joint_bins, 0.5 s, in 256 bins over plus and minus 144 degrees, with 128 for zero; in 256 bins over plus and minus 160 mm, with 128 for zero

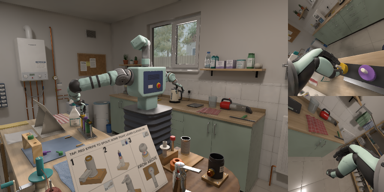R joints 58 15 105 139 -40 -94 23, 31 -561 291, 0 0 -100, -72 -69 0, 40, tips 12 13 104, 18 66 105, 3 66 105. L joints 36 76 -55 95 117 -48 -30, 436 340 167, -2 2 -100, -58 81 3, 13, tips 13 -26 104, 18 -52 105, 4 -52 106. Torso joints 455. Base. Camera -973 1001 571, 69 -70 -17, -71 -70 -1

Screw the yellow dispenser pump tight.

128 128 128 128 128 128 128 128 128 128 128 128 128 128 128 128 128 121 126 134 142 78 120 208 45 128 128 128 128 128 128 128 128 128 128 128 128 128
